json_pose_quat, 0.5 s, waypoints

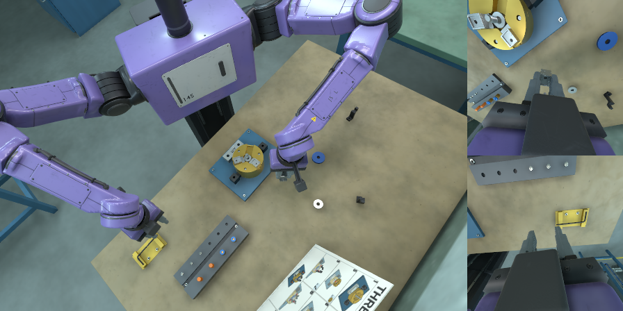R 400 -311 131, 0 0 -100, 45 -89 0, 40. L 426 91 114, -4 -10 -99, 40 91 -11, 22. Base. Camera 678 -68 898, -44 6 -90, 43 89 -15
{"right": {"position": [0.400, -0.311, 0.131], "rotation": [0.000, 0.972, 0.234, 0.000], "gripper": 0.040}, "left": {"position": [0.426, 0.091, 0.114], "rotation": [0.009, -0.205, -0.977, 0.052], "gripper": 0.022}, "base": [0.000, 0.000, 0.000]}

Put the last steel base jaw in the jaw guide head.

{"left": {"position": [0.304, 0.056, 0.130], "rotation": [0.027, -0.313, -0.946, 0.079], "gripper": 0.013}}
